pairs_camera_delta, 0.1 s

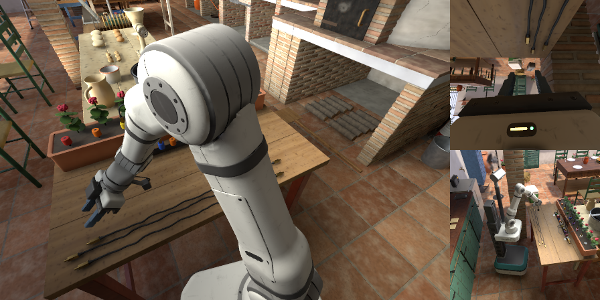R -373 179 556, -66 72 21, 54 65 -54, 42. Base. Camera 1446, 0 -70 -71

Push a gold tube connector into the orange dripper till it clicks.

position x=-9 y=+40 z=+21 rotation rx=-5.6 ry=-0.2 rz=+4.9 | base forward=+0 left=+0 turn_left=+0.0
